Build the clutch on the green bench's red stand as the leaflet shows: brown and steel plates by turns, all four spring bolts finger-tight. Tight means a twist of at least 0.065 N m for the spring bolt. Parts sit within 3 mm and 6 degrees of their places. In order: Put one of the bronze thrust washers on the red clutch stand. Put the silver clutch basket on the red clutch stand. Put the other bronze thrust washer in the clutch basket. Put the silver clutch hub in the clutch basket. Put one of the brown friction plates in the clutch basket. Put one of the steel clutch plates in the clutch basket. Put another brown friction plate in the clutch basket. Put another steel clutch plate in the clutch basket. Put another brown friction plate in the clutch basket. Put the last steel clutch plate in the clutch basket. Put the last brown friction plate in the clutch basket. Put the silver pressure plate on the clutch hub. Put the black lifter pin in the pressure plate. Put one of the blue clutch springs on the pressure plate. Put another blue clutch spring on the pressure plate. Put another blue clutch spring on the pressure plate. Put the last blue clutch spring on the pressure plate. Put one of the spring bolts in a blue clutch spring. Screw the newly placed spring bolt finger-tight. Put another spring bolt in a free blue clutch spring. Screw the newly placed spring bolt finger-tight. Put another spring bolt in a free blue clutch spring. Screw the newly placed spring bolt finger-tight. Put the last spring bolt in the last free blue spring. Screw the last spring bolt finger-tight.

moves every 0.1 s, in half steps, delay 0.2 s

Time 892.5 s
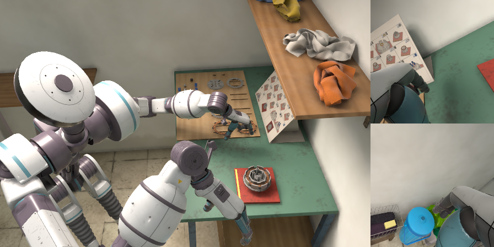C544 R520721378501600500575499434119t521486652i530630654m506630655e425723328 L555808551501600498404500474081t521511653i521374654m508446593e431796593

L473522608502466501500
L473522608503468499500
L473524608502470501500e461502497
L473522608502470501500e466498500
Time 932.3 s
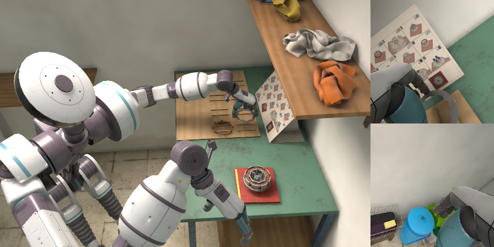C544 R520721378501600500575499434119t521486652i530630654m506630655e425723328 L568807582503600502400502502069t522502653i521381655m508444578e432784601

L503486386497532501500t499493501i501507502
L504486385499532502500
L503486386500532500500
L503486386498530499500
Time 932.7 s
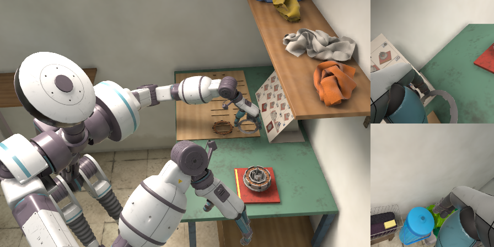C544 R520721378501600500575499434119t521486652i530630654m506630655e425723328 L568805559503600502403502525069t522502654i521381655m508444578e438783602

L503488386497528501500
L503488386499528502500
L503488386500526500500
L503488386498526499500e565472491
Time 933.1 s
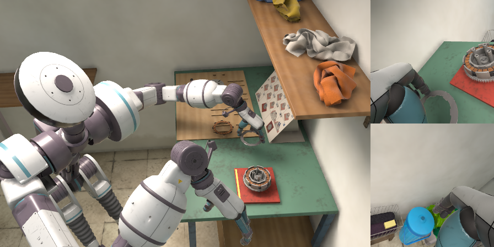C544 R520721378501600500575499434119t521486652i530630654m506630655e425723328 L569802536503600501411502545069t521502654i521381656m508444578e449780601

L501490386498524499500e568468491
L502492388498522499500
L502500397499516502500
L504502407497512501500
